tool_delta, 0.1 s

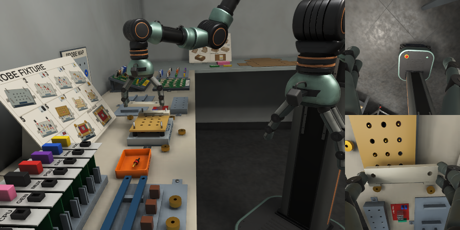R -113 238 794, 0 100 0, -100 0 8, 107, tips 0 -64 146, 12 60 147, -12 60 147. L 249 234 423, 0 100 0, -61 0 79, 126, tips 0 75 145, 12 -74 147, -12 -74 147. Base. Camera 348, -2 35 94, 100 5 0

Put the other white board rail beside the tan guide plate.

R554485496500500500485t500518502i500487501m500485501 L500500500500500500500 B500500500
